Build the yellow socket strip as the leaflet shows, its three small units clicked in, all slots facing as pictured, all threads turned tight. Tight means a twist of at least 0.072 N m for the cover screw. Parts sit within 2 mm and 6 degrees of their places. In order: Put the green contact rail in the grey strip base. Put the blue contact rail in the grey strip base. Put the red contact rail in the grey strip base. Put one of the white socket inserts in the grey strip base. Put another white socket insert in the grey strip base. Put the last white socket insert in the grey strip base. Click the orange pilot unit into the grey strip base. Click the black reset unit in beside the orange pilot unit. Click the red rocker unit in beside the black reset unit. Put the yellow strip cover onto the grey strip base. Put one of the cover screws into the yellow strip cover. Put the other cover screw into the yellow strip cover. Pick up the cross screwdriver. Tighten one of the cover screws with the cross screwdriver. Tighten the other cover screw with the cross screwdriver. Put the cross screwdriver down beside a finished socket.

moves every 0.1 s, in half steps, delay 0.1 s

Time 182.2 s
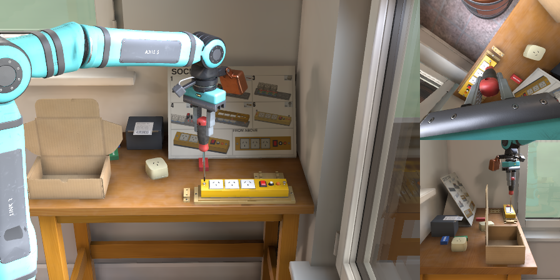C527 R497676598498600497416500555031

R500514500500514500500
R500508500500570500500
R500504500500616500500
R498502500500642500500
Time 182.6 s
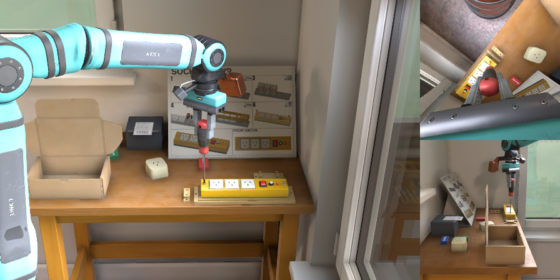C527 R497677598497600497424500565031

R498502498500652498500
R498502498500656498500
R500502498500658498500
R500502500498658500500
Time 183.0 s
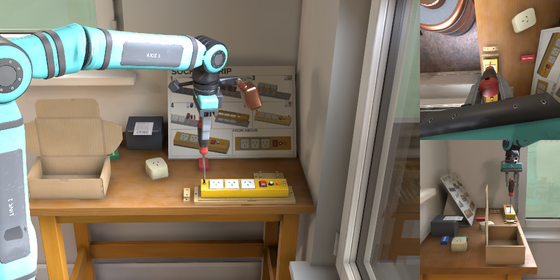C527 R497677598496600500491499600031

R500502500498658500500
R500502500498658500500
R500502498498660500500
R502502498498660500500
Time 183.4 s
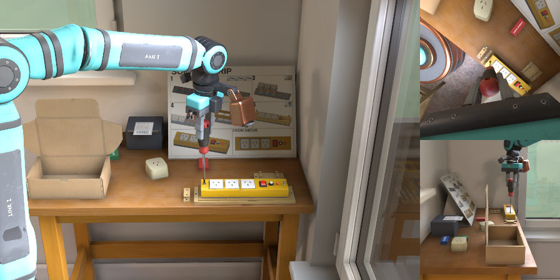C527 R497677598497600504574500567031

R502502498498658500500
R502502498498654500500
R499502496498652500500
R499502496498652500500
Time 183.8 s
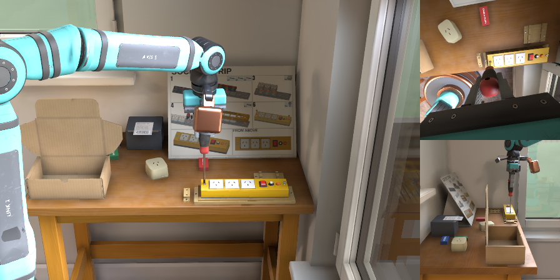C527 R497677598500600505600500502031

R499494496498614500500
R499484496498546500500
R500478498498470500500
R498478498500410500500
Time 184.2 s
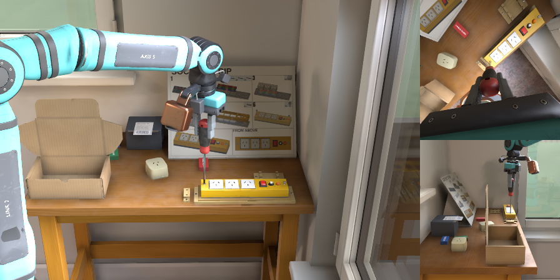C527 R497676598502600503589500455031

R498486500500376500500
R498492500500358500500
R498496500500352498500
R498496498500348498500
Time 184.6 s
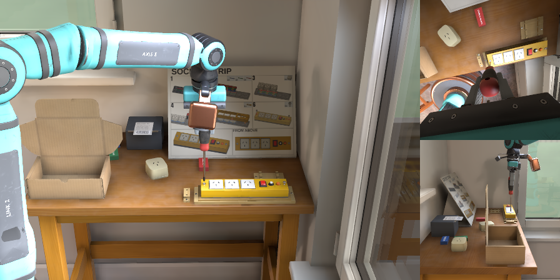C527 R497675598499600503598501521031

R498498498500346500500
R498498498500344500500
R498498500500342500500
R496498499502342500500
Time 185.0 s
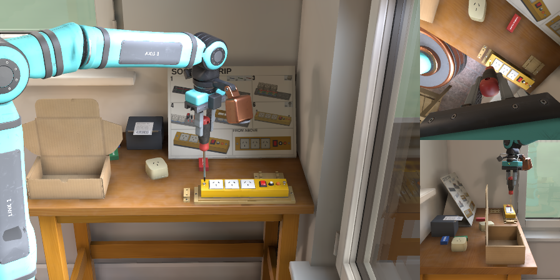C527 R497675598497600502561501579031

R496496499502342500500
R496496499502342500500
R498496498500342500500
R498496498500342500500
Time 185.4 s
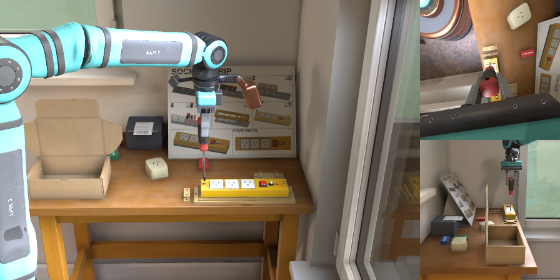C527 R497675598496600499483500598031

R498496498500342500500
R498496498502370500500
R498498498502414502500
R500498498
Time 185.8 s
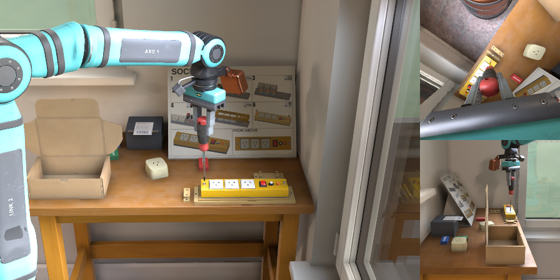C527 R497675598498600497419500558031

hold
hold
hold
R498496498500498498500
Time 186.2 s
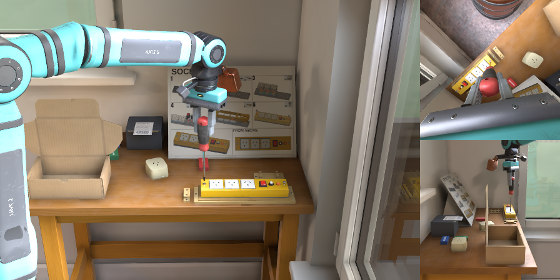C527 R497675598498600497412499548031

hold
hold
hold
R500502498
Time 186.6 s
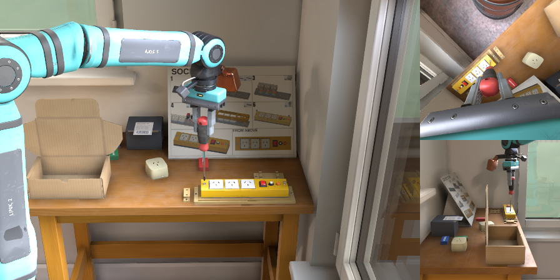C527 R497675598499600497412500547031

R500508498
R500514498
R498516498500508500500
R498512498500546500500
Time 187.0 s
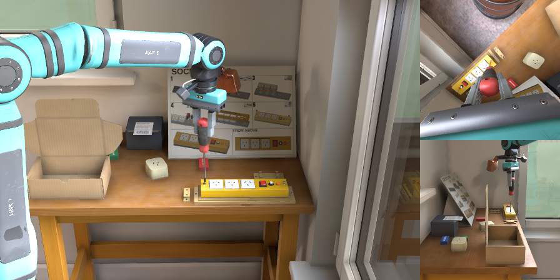C527 R497676598499600497412500547031

R498506498500590500500
R500502500500628500500
R500502500500646500500
R500502500498654500500
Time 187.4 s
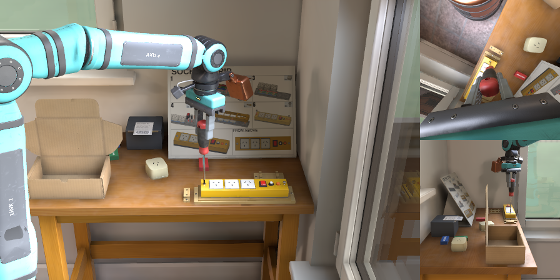C527 R497677598497600498441499581031

R500502500498656498500
R500502500498656498500
R500502500498656498500
R500502498498658498500
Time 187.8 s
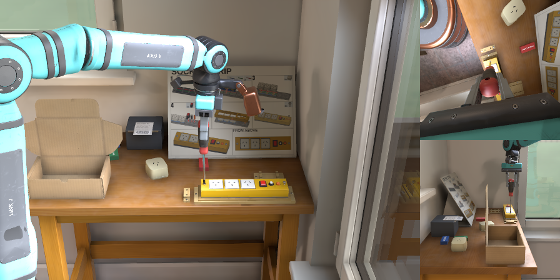C527 R497678598496600501528500596031

R500502498498658498500
R500502498498658500500
R500502498498658500500
R502500498498658500500
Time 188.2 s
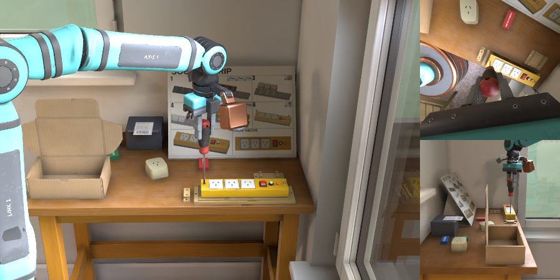C527 R497678598498600504584500554031

R500500498498656500500
R499500496498654500500
R499500496498644500500
R499490496500588500500
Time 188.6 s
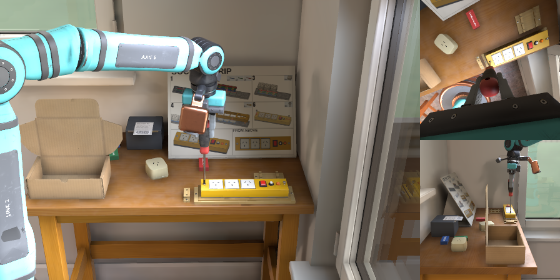C527 R497678598501600504597500475031

R500480498498516500500
R500478498498442500500
R498482498498394500500
R498490500500366500500
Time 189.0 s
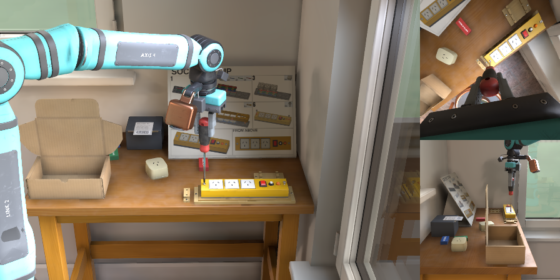C527 R497676598501600503594500465031

R498494500500352500500
R498496500502348500500
R498496498502344500500
R498496498502344498500
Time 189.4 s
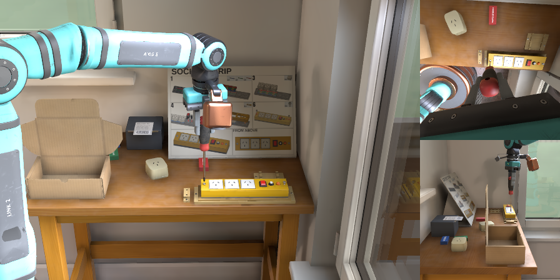C527 R497675598498600503592501539031

R498498498502342498500
R496498499500342498500
R496498499500342500500
R496496499500342500500
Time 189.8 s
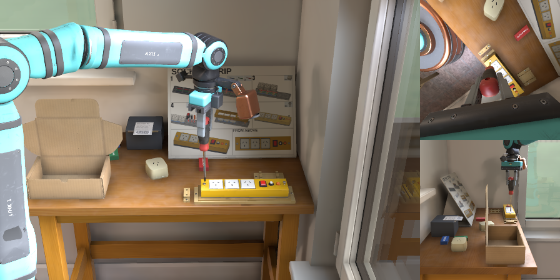C527 R497675598497600500524501597031

R498496498500344500500
R498496498502344500500
R498498498502344500500
R498500498500366500500
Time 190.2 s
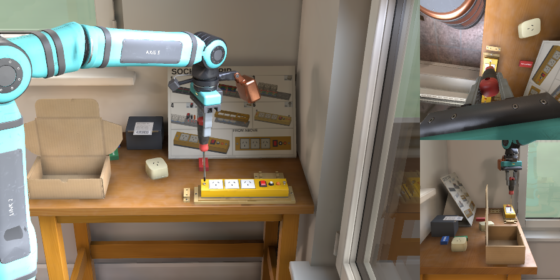C527 R497675598497600498445500584031

R498506498500394500500
R500512498500432500500
R500516498500466502500
R500514498500520502500
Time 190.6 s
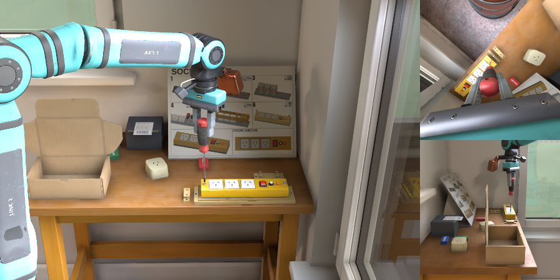C527 R497676598499600497414501552031

R498508500500576502500
R500502500500620500500
R498500500500644500500
R498502500498654498500
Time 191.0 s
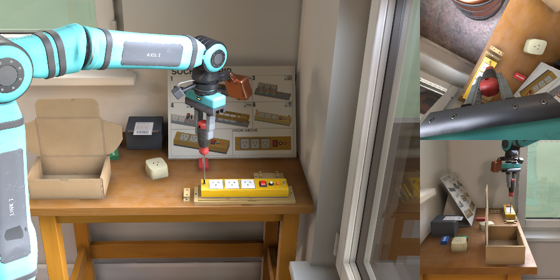C527 R497678598496600498438499578031

R498502500498656498500
R500502500498658498500
R500500498498658500500
R500500498498660500500
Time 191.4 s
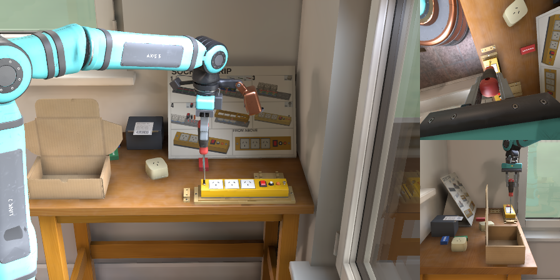C527 R497678598496600501514500599031

R500500498498660500500
R500500498498658500500
R500500498498658500500
R500500498498658500500
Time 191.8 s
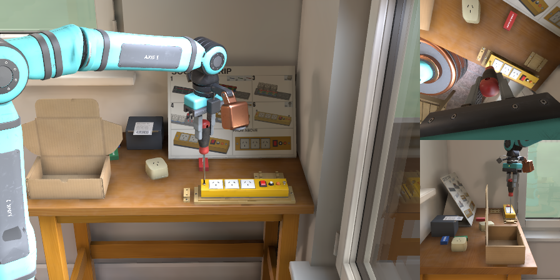C527 R497678598498600504588500548031

R500500498498656500500
R500500498498632500500
R499500496498602500500
R499500496498576500500
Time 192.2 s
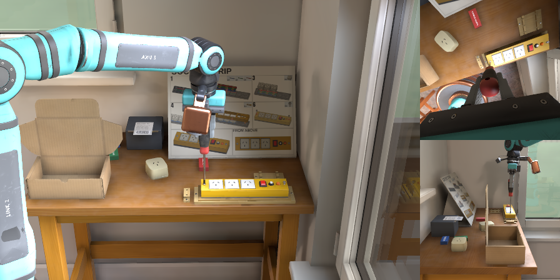C527 R497678598501600504599500483031

R499500496498560500500
R500500498498554500500
R500500498498550500500
R500494498498524500500
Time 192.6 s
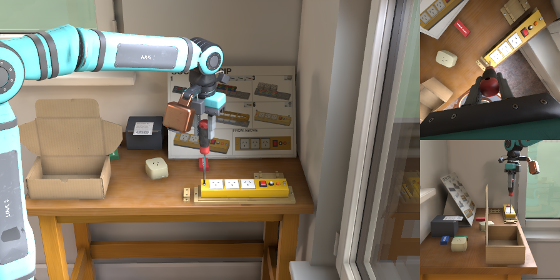C527 R497678598502600504586500449031

R500482498500482500500
R498478498500434500500
R498480498500394500500
R498486498500370498500
